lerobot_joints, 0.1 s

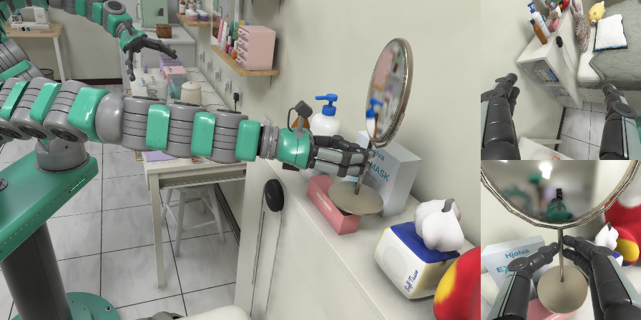R joints -44 14 28 8 32 3 20, 994 -180 613, 99 10 -4, 10 -99 0, 2, tips 0 -10 145, 12 10 147, -12 9 147. L joints 55 -8 20 33 29 21 -23, 402 267 589, 76 -48 -45, -65 -63 -42, 126, tips 0 75 145, 12 -74 147, -12 -74 147. Camera 879 -739 894, -15 85 -50, 97 21 7
{"right_j1.pos": -43.8, "right_j2.pos": 14.1, "right_j3.pos": 28.1, "right_j4.pos": 7.6, "right_j5.pos": 32.0, "right_j6.pos": 2.8, "right_j7.pos": 20.0, "right_grip.pos": 2, "right_thumb_x.pos": 0.0, "right_thumb_y.pos": -10.0, "right_thumb_z.pos": 145.3, "right_index_x.pos": 11.5, "right_index_y.pos": 9.7, "right_index_z.pos": 146.6, "right_middle_x.pos": -11.5, "right_middle_y.pos": 9.3, "right_middle_z.pos": 146.6, "left_j1.pos": 54.8, "left_j2.pos": -8.1, "left_j3.pos": 19.7, "left_j4.pos": 32.5, "left_j5.pos": 28.5, "left_j6.pos": 20.7, "left_j7.pos": -23.4, "left_grip.pos": 100, "left_thumb_x.pos": 0.0, "left_thumb_y.pos": 75.1, "left_thumb_z.pos": 145.5, "left_index_x.pos": 11.5, "left_index_y.pos": -74.1, "left_index_z.pos": 146.5, "left_middle_x.pos": -11.5, "left_middle_y.pos": -74.1, "left_middle_z.pos": 146.5}

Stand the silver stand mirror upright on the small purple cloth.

{"right_j1.pos": -47.4, "right_j2.pos": 10.6, "right_j3.pos": 31.3, "right_j4.pos": 9.4, "right_j5.pos": 21.0, "right_j6.pos": 1.9, "right_j7.pos": 20.0, "right_grip.pos": 0, "right_thumb_x.pos": 0.0, "right_thumb_y.pos": 5.7, "right_thumb_z.pos": 137.9, "right_index_x.pos": 11.5, "right_index_y.pos": -2.2, "right_index_z.pos": 141.5, "right_middle_x.pos": -11.5, "right_middle_y.pos": -3.2, "right_middle_z.pos": 141.0, "left_j1.pos": 54.9, "left_j2.pos": -8.1, "left_j3.pos": 19.7, "left_j4.pos": 32.6, "left_j5.pos": 28.5, "left_j6.pos": 20.6, "left_j7.pos": -23.4, "left_grip.pos": 100, "left_thumb_x.pos": 0.0, "left_thumb_y.pos": 75.2, "left_thumb_z.pos": 145.4, "left_index_x.pos": 11.5, "left_index_y.pos": -74.1, "left_index_z.pos": 146.5, "left_middle_x.pos": -11.5, "left_middle_y.pos": -74.1, "left_middle_z.pos": 146.5}
